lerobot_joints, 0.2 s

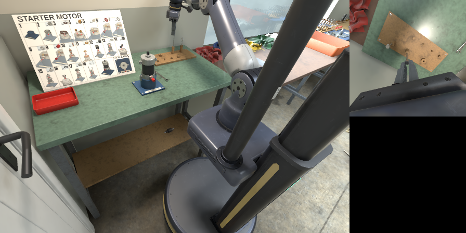R joints 7 64 22 0 94 122, 708 -73 991, 0 0 -100, -78 63 0, 9. Torso joints 481. Base. Camera -227 519 1353, 59 -43 -69, -51 -85 9
{"j1.pos": 6.5, "j2.pos": 63.9, "j3.pos": 22.3, "j4.pos": 0.2, "j5.pos": 93.8, "j6.pos": 122.2, "grip.pos": 8, "t1.pos": 481.3, "forward.pos": 0.0, "left.pos": 0.0, "turn_left.pos": 0.0}

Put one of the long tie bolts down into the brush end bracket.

{"j1.pos": 6.4, "j2.pos": 64.3, "j3.pos": 16.4, "j4.pos": 0.2, "j5.pos": 99.5, "j6.pos": 122.3, "grip.pos": 5, "t1.pos": 481.3, "forward.pos": 0.0, "left.pos": 0.0, "turn_left.pos": 0.0}
